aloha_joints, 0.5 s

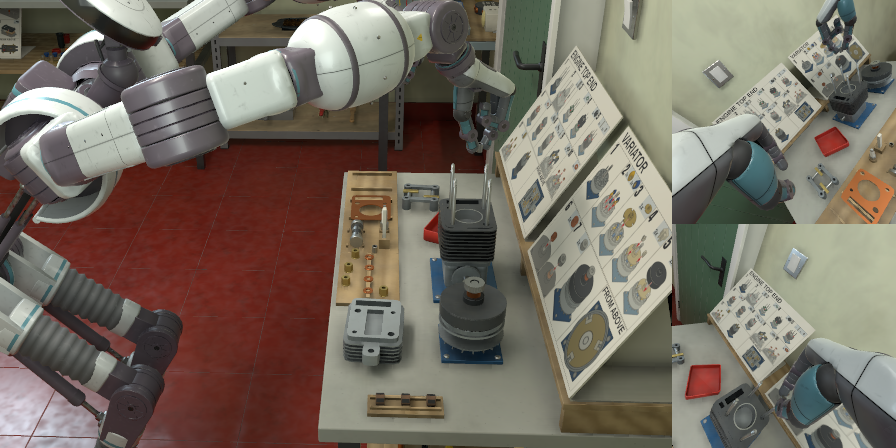R joints -18 138 67 89 104 -58 20, 857 -166 302, -1 0 -100, 90 43 -1, 0, tips 21 46 153, 24 72 155, 9 56 78. L joints 149 60 -88 113 88 -75 35, 718 226 285, 0 1 -100, -94 34 0, 8, tips 21 -38 153, 23 -78 155, 8 -54 93. Torso joints 275. Base. Camera 686 -1513 896, -5 87 -49, 100 5 -1
[2.607, 1.055, -1.539, 1.965, 1.535, -1.311, 0.610, 0.07, 0.021, -0.038, 0.153, 0.023, -0.078, 0.155, 0.008, -0.054, 0.093, -0.311, 2.410, 1.176, 1.545, 1.820, -1.020, 0.349, 0.00, 0.021, 0.046, 0.153, 0.024, 0.072, 0.155, 0.009, 0.056, 0.078, 0.275, 0.000, 0.000, 0.000]

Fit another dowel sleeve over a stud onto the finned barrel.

[2.608, 1.055, -1.539, 1.965, 1.536, -1.312, 0.610, 0.07, 0.022, -0.038, 0.153, 0.023, -0.078, 0.155, 0.008, -0.054, 0.093, -0.361, 2.410, 1.148, 1.529, 1.788, -0.955, 0.333, 0.00, 0.022, 0.052, 0.151, 0.025, 0.066, 0.153, 0.009, 0.055, 0.079, 0.275, 0.000, 0.000, 0.000]
